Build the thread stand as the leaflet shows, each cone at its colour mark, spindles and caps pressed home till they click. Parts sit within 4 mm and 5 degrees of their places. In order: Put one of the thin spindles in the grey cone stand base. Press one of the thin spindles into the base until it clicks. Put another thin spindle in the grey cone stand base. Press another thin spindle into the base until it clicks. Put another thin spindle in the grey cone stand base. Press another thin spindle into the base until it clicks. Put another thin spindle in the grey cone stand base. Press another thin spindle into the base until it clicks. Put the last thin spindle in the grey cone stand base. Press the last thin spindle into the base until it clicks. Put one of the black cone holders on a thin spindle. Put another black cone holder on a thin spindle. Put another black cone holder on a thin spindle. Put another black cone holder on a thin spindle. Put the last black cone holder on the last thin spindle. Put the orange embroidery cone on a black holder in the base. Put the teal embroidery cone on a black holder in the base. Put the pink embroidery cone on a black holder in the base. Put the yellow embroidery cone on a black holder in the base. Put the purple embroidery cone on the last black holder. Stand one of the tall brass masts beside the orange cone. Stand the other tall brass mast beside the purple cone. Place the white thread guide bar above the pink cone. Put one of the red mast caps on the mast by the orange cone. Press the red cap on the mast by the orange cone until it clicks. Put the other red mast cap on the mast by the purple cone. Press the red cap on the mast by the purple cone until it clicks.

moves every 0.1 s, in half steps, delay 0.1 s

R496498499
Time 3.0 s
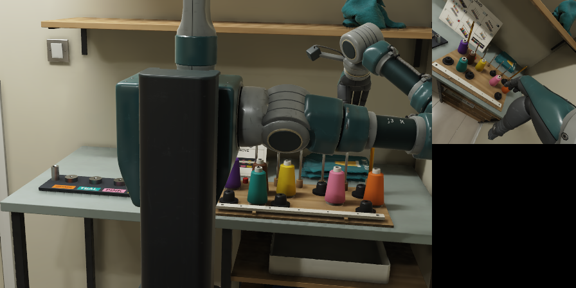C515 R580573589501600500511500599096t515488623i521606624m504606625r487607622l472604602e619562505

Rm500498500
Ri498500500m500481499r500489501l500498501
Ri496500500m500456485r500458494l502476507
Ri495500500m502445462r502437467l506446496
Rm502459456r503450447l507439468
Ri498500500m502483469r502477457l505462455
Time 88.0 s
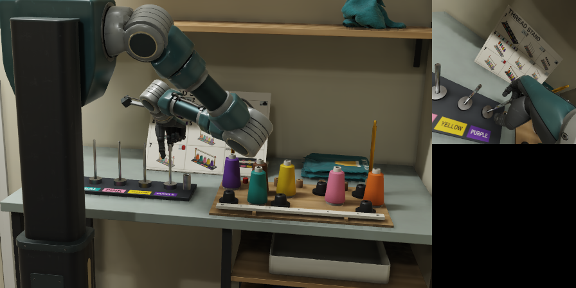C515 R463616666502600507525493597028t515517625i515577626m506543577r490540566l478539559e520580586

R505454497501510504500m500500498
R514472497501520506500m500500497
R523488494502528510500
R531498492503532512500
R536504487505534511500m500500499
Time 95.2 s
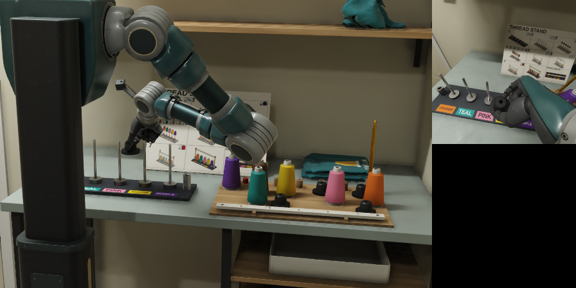C515 R437608654452587512524500597017t515524624i516568625m506545563r490543556l478541551e522581576

R428474524500462502500e480494569
R429476523500462502500
R432478525500460500500
R432478525500460500500
R432480527500460500500
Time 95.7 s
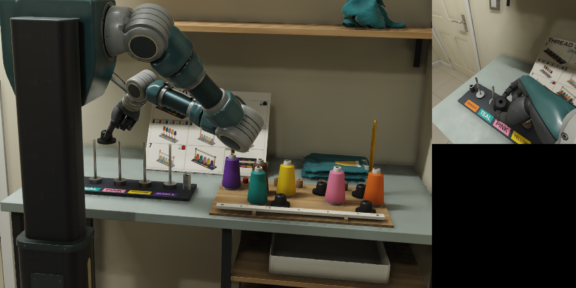C515 R419602661451587494488500599017t515524624i516568625m506545563r490543556l478541551e516580595

R434482526500462500500
R435486528500462502500
R435490528500462502500
R437492530502462500500
R437496530502460500500
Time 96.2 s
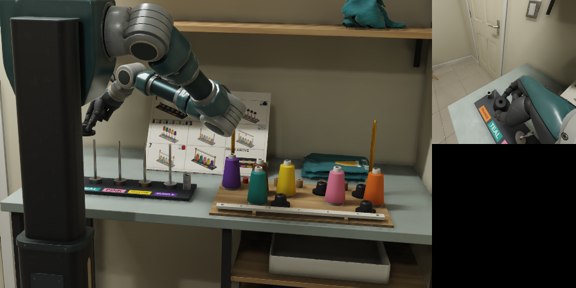C515 R402599668456587477454500589017t515524624i516568625m506545563r490543556l478541551e505575614

R440500531500460500500
R445506528500462500500
R452510524500466502500
R465514517500468502500
R478516510502472501500
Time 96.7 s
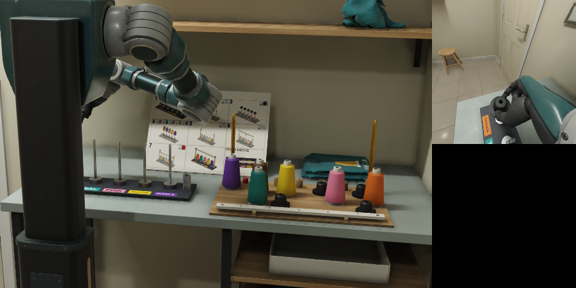C515 R388601676466586463427500568017t515524624i516568625m506545563r490543556l478541551e489570628

R488510503502484500500
hold
hold
hold
hold
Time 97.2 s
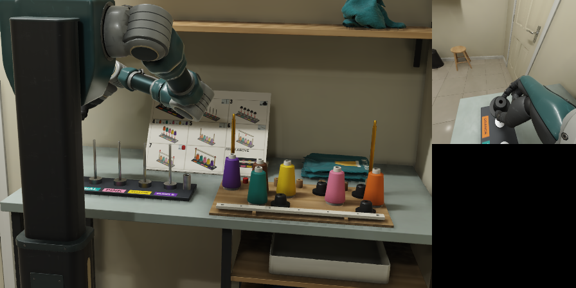C515 R387602676470587460420500560017t515524624i516568625m506545563r490543556l478541551e484569630

hold
R498502500
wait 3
R500502498
R500506500500498498500
R500508502
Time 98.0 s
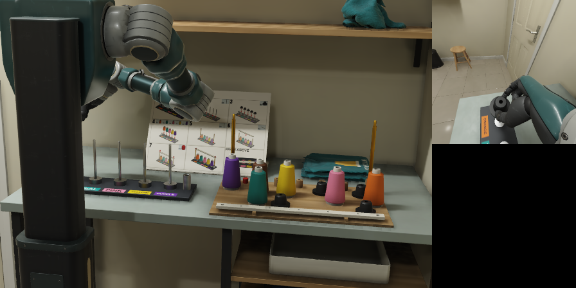C515 R387603677470587460420500560017t515524624i516568625m506545563r490543556l478541551e484569630

R499506502500500498500
R499506502500500498500
R499506502500500498500
R498506500
R498506499
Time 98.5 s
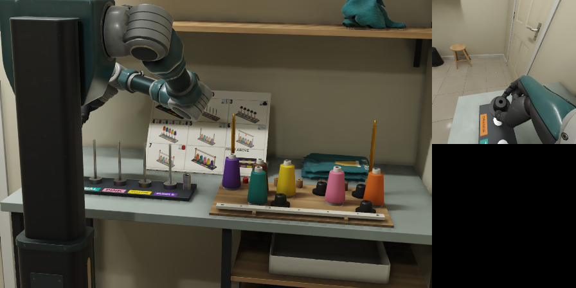C515 R387605678472587459420502560017t515524624i516568625m506545563r490543556l478541551e483569630

R497506497
R497506497
R498508499
R498508499
R498506499
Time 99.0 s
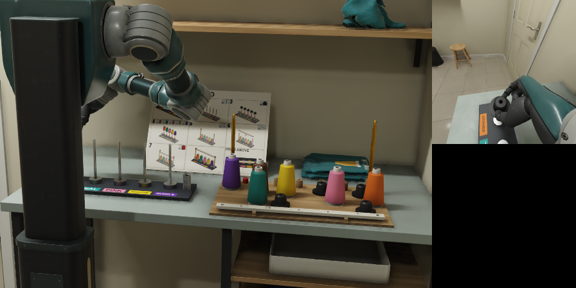C515 R387607678472587459420502560017t515524624i516568625m506545563r490543556l478541551e482570630

hold
hold
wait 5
R500518498e500500500
R500538498
R498556499
